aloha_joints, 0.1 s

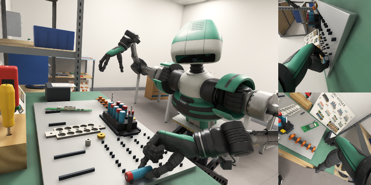R joints 129 89 -68 129 -86 96 -140, 421 -308 185, 0 0 -100, 100 0 0, 96, tips 15 -12 123, 21 106 124, 4 106 125, -13 107 122, -28 104 102. L joints 98 91 -84 114 130 -32 -108, 576 294 27, 79 -6 -62, 1 100 -8, 6, tips 15 -32 124, 16 -63 125, 6 -44 72, -10 -40 63, -21 -40 57. Torso joints 120. Base. Camera 821 587 313, -54 -81 -24, -84 52 13
[1.706, 1.583, -1.460, 1.991, 2.269, -0.555, -1.885, 0.06, 0.015, -0.032, 0.124, 0.016, -0.063, 0.125, 0.006, -0.044, 0.072, -0.010, -0.040, 0.063, -0.021, -0.040, 0.057, 2.256, 1.545, -1.189, 2.247, -1.497, 1.667, -2.435, 1.00, 0.015, -0.012, 0.123, 0.021, 0.106, 0.124, 0.004, 0.106, 0.125, -0.013, 0.107, 0.122, -0.028, 0.104, 0.102, 0.120, 0.000, 0.000, 0.000]

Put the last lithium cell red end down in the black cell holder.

[1.708, 1.582, -1.457, 1.991, 2.265, -0.559, -1.878, 0.00, 0.017, -0.049, 0.119, 0.018, -0.046, 0.120, 0.006, -0.044, 0.069, -0.010, -0.040, 0.060, -0.020, -0.040, 0.055, 2.256, 1.545, -1.189, 2.247, -1.497, 1.667, -2.435, 1.00, 0.015, -0.012, 0.123, 0.021, 0.106, 0.124, 0.004, 0.106, 0.125, -0.013, 0.107, 0.122, -0.028, 0.104, 0.102, 0.120, 0.000, 0.000, 0.000]
